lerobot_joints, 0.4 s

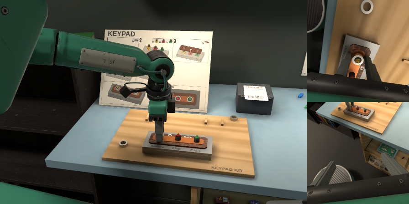R joints 0 61 40 143 -77 89 3, 374 -320 184, 49 54 -68, 72 -69 -4, 110. L joints 111 8 -119 75 -63 72 160, 657 -2 59, 0 0 -100, 98 21 0, 35. Torso joints 530. Camera 0 -205 523, 84 28 -46, 30 -95 -3
{"right_j1.pos": -0.3, "right_j2.pos": 61.3, "right_j3.pos": 39.8, "right_j4.pos": 143.1, "right_j5.pos": -77.0, "right_j6.pos": 88.9, "right_j7.pos": 2.6, "right_grip.pos": 100, "left_j1.pos": 110.7, "left_j2.pos": 8.1, "left_j3.pos": -118.6, "left_j4.pos": 75.0, "left_j5.pos": -62.6, "left_j6.pos": 72.4, "left_j7.pos": 159.6, "left_grip.pos": 31, "t1.pos": 530.0}

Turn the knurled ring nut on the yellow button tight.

{"right_j1.pos": -0.3, "right_j2.pos": 61.2, "right_j3.pos": 39.8, "right_j4.pos": 143.1, "right_j5.pos": -77.1, "right_j6.pos": 88.9, "right_j7.pos": 2.6, "right_grip.pos": 100, "left_j1.pos": 111.0, "left_j2.pos": 7.9, "left_j3.pos": -119.1, "left_j4.pos": 74.9, "left_j5.pos": -61.9, "left_j6.pos": 72.3, "left_j7.pos": 161.9, "left_grip.pos": 0, "t1.pos": 530.3}
